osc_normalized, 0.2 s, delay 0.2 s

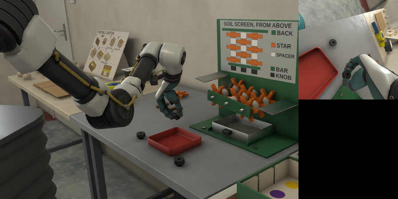R 574 -329 71, 13 -38 -92, 42 86 -30, 23, tips 15 26 124, 24 64 125, 6 65 125, -10 42 56, -22 42 51. Base. Camera -494 -660 480, 89 35 -30, 34 -94 -8

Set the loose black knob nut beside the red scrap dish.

[0.048, 0.090, -0.096, 0.193, 0.060, -0.086, 0.84, 0.000, 0.000, 0.000, 0.000, 0.000, 0.000, 0.000, 0.000, 0.000, 0.000, 0.000, 0.000, 0.000, 0.000, 0.000, 0.000, 0.000, 0.000]
